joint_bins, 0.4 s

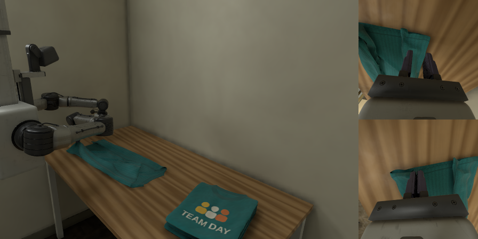R joints 82 -9 -95 82 70 -66 6, 458 236 74, 20 33 -92, 98 -5 19, 3. L joints 91 28 -98 68 93 -91 -55, 636 213 112, -9 10 -99, 99 -8 -10, 26. Torso joints 210. Base. Camera -346 -1194 690, 77 57 -29, 60 -80 3

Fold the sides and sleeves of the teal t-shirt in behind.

119 126 121 117 116 138 124 11 128 128 128 128 128 128 128 72 128 128 128 128
